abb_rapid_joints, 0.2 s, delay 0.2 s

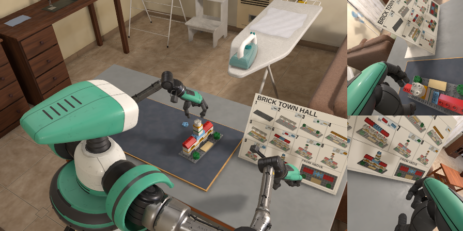R joints 70 71 -68 103 53 -61 51, 564 -354 102, 1 1 -100, 98 -22 1, 19, tips 17 23 106, 17 70 108, 6 43 74, -10 40 66, -21 39 60. L joints 56 33 -34 103 53 -85 6, 557 114 178, 2 -1 -100, -80 59 -2, 42, tips 15 -19 124, 24 -75 125, 6 -75 125, -10 -41 61, -22 -40 56. Torso joints 241. Base. Camera -217 -744 1148, 46 61 -64, 75 -65 -8
T_ROB_R: MoveAbsJ [70.3,70.9,-68.3,102.8,53.1,-61.4,50.7], vmax, fine, tool0;
T_ROB_R: g_MoveTo 18.6;
T_ROB_R: Set_thumb [17.1,23.3,106.3];
T_ROB_R: Set_index [16.8,70.2,108.1];
T_ROB_R: Set_middle [6.3,43.5,74.1];
T_ROB_R: Set_ring [-9.5,40.4,66.5];
T_ROB_R: Set_little [-21.4,39.2,60.0];
T_ROB_L: MoveAbsJ [55.6,33.1,-33.6,103.4,53.5,-84.6,5.6], vmax, fine, tool0;
T_ROB_L: g_MoveTo 41.5;
T_ROB_L: Set_thumb [14.8,-18.6,124.1];
T_ROB_L: Set_index [23.5,-75.3,125.3];
T_ROB_L: Set_middle [6.0,-75.0,125.4];
T_ROB_L: Set_ring [-10.2,-41.2,61.3];
T_ROB_L: Set_little [-21.7,-39.8,56.3];
Set_torso [240.6];
Set_base [0.0,0.0,0.0];

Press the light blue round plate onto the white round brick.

T_ROB_R: g_MoveTo 18.8;
T_ROB_R: Set_thumb [17.6,22.8,106.7];
T_ROB_R: Set_index [16.9,70.9,108.1];
T_ROB_R: Set_middle [6.2,43.4,74.8];
T_ROB_R: Set_ring [-9.5,40.4,66.6];
T_ROB_R: Set_little [-21.3,39.2,60.0];
T_ROB_L: MoveAbsJ [55.7,34.1,-32.6,102.1,55.4,-84.2,2.5], vmax, fine, tool0;
T_ROB_L: g_MoveTo 41.2;
T_ROB_L: Set_thumb [14.9,-18.4,124.1];
T_ROB_L: Set_index [23.5,-75.2,124.6];
T_ROB_L: Set_middle [5.9,-75.0,125.5];
T_ROB_L: Set_ring [-10.2,-39.3,65.2];
T_ROB_L: Set_little [-21.8,-39.6,58.9];
